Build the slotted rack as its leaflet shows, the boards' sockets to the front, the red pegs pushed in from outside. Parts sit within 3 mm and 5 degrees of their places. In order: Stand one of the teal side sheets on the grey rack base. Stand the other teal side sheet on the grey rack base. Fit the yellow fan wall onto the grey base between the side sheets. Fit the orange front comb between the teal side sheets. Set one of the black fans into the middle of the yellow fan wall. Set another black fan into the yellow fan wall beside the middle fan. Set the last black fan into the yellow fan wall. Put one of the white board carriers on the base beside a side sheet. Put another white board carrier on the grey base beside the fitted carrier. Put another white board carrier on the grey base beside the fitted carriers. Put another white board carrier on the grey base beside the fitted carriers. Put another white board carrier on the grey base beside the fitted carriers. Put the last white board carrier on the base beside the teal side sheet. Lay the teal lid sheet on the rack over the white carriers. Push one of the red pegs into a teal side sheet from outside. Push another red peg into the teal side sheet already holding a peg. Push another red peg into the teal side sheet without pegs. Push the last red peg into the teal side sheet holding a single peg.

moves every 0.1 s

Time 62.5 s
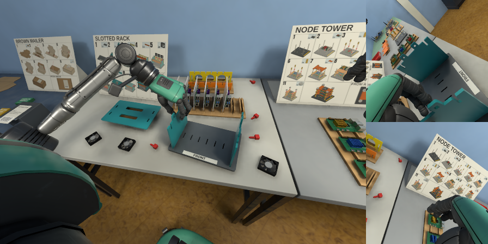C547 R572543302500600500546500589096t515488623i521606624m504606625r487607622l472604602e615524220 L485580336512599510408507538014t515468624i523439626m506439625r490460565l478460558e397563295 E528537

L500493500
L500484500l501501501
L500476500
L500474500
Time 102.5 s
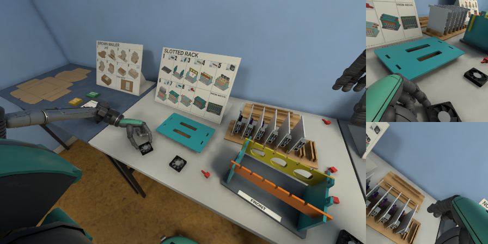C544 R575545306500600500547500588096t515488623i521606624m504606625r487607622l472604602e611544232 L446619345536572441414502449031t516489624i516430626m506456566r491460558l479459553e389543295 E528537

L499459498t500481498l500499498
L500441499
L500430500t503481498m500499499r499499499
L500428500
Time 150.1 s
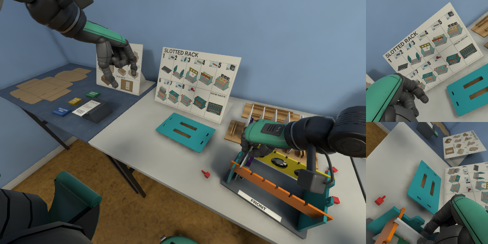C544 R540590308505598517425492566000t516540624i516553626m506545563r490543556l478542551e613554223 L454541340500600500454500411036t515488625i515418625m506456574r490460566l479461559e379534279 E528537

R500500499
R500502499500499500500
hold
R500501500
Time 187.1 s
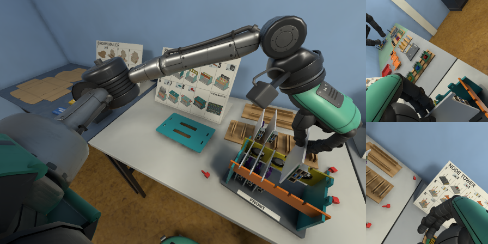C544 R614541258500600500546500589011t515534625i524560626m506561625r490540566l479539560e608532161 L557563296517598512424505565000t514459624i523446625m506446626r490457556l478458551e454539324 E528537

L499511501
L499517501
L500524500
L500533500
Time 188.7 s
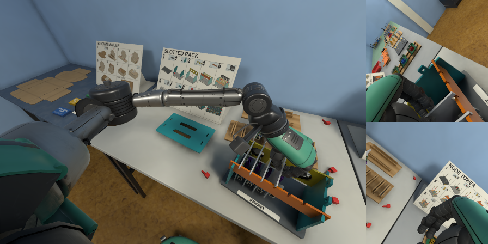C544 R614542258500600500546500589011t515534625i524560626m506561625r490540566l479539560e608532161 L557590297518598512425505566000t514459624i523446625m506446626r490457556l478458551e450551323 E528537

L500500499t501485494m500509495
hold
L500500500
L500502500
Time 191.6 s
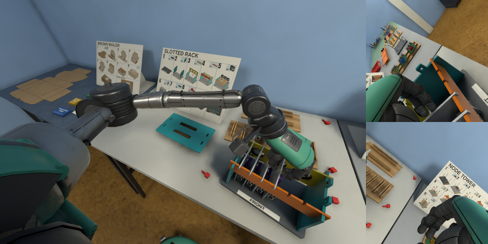C544 R614542258500600500546500589011t515534625i524560626m506561625r490540566l479539560e608532161 L557591297518598512425505566012t515467625i523440626m506439626r490460566l478461559e450552323 E528537

L509473521501497501500
L515475535501495502500
L520483548501493503500e520486501
L523491556501492504500e524487499
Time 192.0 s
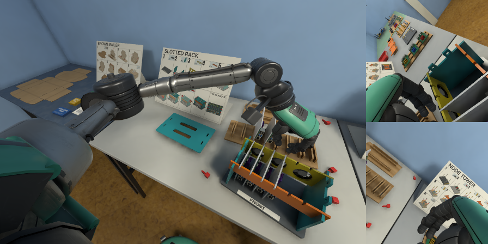C544 R614541258500600500546500589011t515534625i524560626m506561625r490540566l479539560e608532161 L563582313513598515420502560012t515467625i523440626m506439626r490460566l478461559e455546323 E528537

L524494559502491504500e528489497
L524494557502491503500e531489495
L522495553502492503500
L519497547503493503500
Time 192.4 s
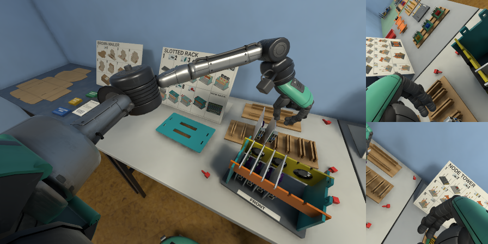C544 R614541258500600500546500589011t515534625i524560626m506561625r490540566l479539560e608532161 L572580335506598517413497550012t515467625i523440626m506439626r490460566l478461559e468542321 E528537

L515504537502495502500
L511510526502496501500
L505514513
L502512505
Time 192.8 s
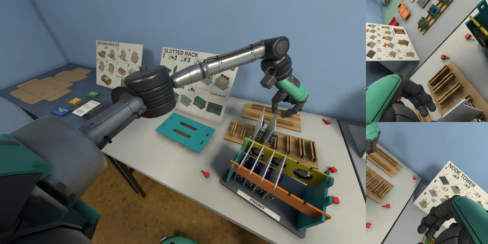C544 R614541258500600500546500589011t515534625i524560626m506561625r490540566l479539560e608532161 L575584344503598519411494546012t515467625i523440626m506439626r490460566l478461559e477541318 E528537

L500507501
hold
hold
L500508500500499500500
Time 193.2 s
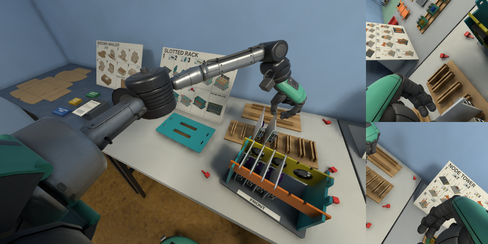C544 R614541258500600500546500589011t515534625i524560626m506561625r490540566l479539560e608532161 L575585345504598520411494546012t515467625i523440626m506439626r490460566l478461559e477542318 E528537

L499515501
L499518501
L499515500t500496500i500504500m500504500
L500509499t500494500i500506500m500506500
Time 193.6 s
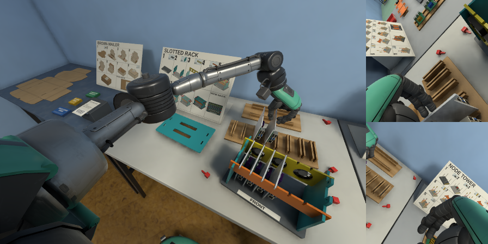C544 R614541258500600500546500589011t515534625i524560626m506561625r490540566l479539560e608532161 L575592345503598519411494545008t515465625i523442626m506442626r490460566l478461559e477545317 E528537

L500505499t500494500i500506500m500506500
L500501500t500494499i500506499m500506499
Li500503499m500502499
Lt501490496i499504498m500504497r500500498l501500499
Lt502484494i498507497m500506496r500500497l501500497
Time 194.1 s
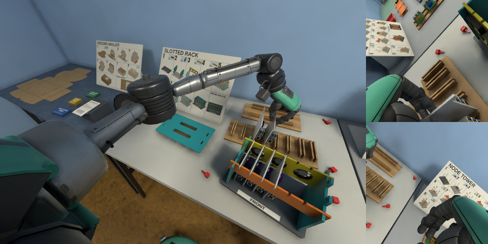C544 R614541258500600500546500589011t515534625i524560626m506561625r490540566l479539560e608532161 L575592345503598519411494545000t515460625i524446625m506446625r490460565l478461559e477546317 E528537

Lt502484494m499507496r500500497
Li498508497r500500497l501500497
Lr500500497
Lm500507497r500500497l501499498
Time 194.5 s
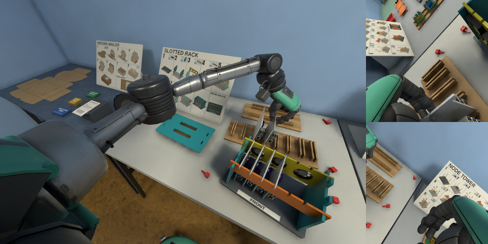C544 R614541258500600500546500589011t515534625i524560626m506561625r490540566l479539560e608532161 L575592345503598519411494545000t515459624i523446625m505446625r490460561l479461555e477546317 E528537

L500497500r500500497l500500498
L499487498
L498474494r500499498l500500498e495486504
L495461481499502499500e488482507
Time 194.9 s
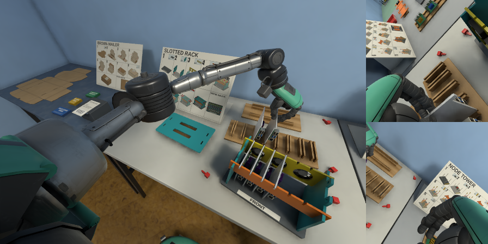C544 R614541258499600500546500589011t515534625i524560626m506561625r490540566l479539560e608532161 L575588344503598519411494545000t515460624i523446625m506446625r491460558l479461553e476544318 E528537

L491452467498504498500e482481509
L488449456498505498500r499499499l500499499
L487450450498505498500
L486456444498506498500
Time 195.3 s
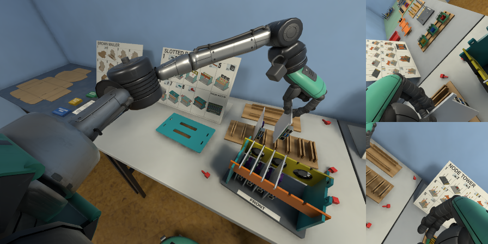C544 R614541258499600500546500589011t515534625i524560626m506561625r490540566l479539560e608532161 L571568328508598517414498550000t515459624i523446625m506446625r490459557l479460552e468537322 E528537

L485463440498507498500t501485494r500499499l500499499e485488504
L484475437498508498500e487492503
L484486437497508498500e490497502
L486498445497506498500e492503502
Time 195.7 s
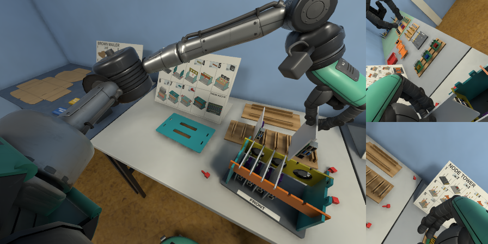C544 R614541258499600500546500589011t515534625i524560626m506561625r490540566l479539560e608532161 L566557303513598515419502559000t515459624i523446625m506446625r490458556l478459551e462534323 E528537

L489506457498505498500e495506501
L494513475e496508501
L498514489e498507500
L499511497499500500500e497506501
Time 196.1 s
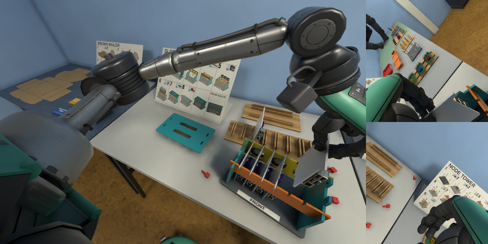C544 R614542258499600500546500589011t515534625i524560626m506561625r490540566l479539560e608532161 L563561291515598513422504563000t515459624i523446625m506446625r490458556l478459551e461536323 E528537

hold
hold
hold
L500501501498501499500
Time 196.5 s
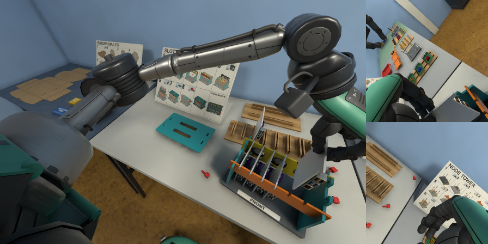C544 R614541258500600500546500589011t515534625i524560626m506561625r490540566l479539560e608532161 L563562291515598512422505563000t515459624i523446625m506446625r490458556l478459551e460536323 E528537

L500503503497502498500
L500507503497502498500
L499511501
L499518500
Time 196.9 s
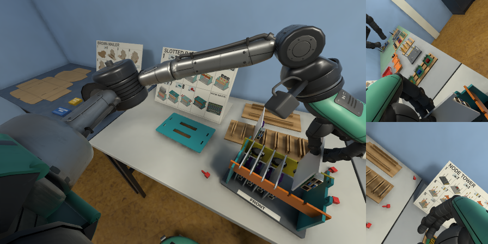C544 R614541258500600500546500589011t515534625i524560626m506561625r490540566l479539560e608532161 L563565291518598508424508564000t515459624i523446625m506446625r490458556l478459551e459540323 E528537

L500524500
L500532500
L500537500
L499538501e495516498
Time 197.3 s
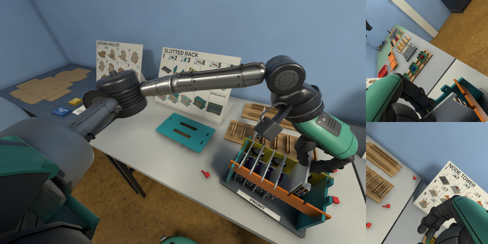C544 R614541258500600500546500589011t515534625i524560626m506561625r490540566l479539560e608532161 L563578292518598508424508564000t515459624i523446625m506446625r490458556l478459551e457546323 E528537

L499534501e495513498
L500525500e497510498
L500517499e498508499
L500508500e499504500
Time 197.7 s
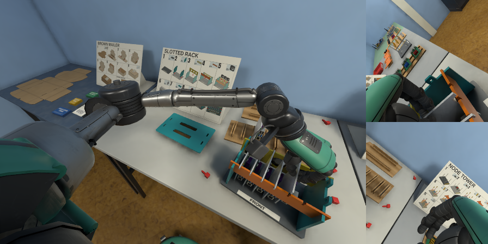C544 R614541258500600500546500589011t515534625i524560626m506561625r490540566l479539560e608532161 L563589292518598508424508564000t515459624i523446625m506446625r490458556l478459551e456551322 E528537

Le499501500
hold
hold
hold
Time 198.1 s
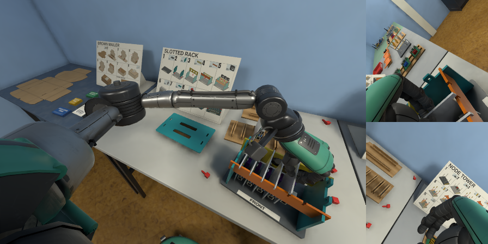C544 R614541258500600500546500589011t515534625i524560626m506561625r490540566l479539560e608532161 L563590292518598509424508564000t515459624i523446625m506446625r490458556l478459551e456551322 E528537

L500500499499500499500
L501501499499500498500
hold
hold
